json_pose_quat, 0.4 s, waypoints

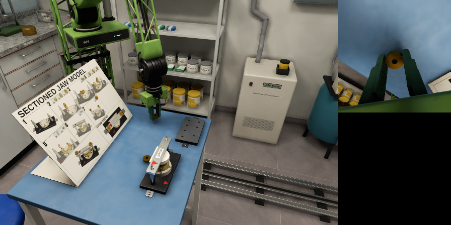R 850 -31 880, 0 0 -100, 10 -100 0, 27. Base. Camera 1589 -490 1513, -67 48 -57, 59 81 -1
{"arm": {"position": [0.850, -0.031, 0.880], "rotation": [0.000, 0.999, 0.050, 0.001], "gripper": 0.027}, "base": [0.000, 0.000, 0.000]}

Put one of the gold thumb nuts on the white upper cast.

{"arm": {"position": [0.919, -0.061, 0.923], "rotation": [-0.001, 0.967, 0.256, -0.002], "gripper": 0.000}}
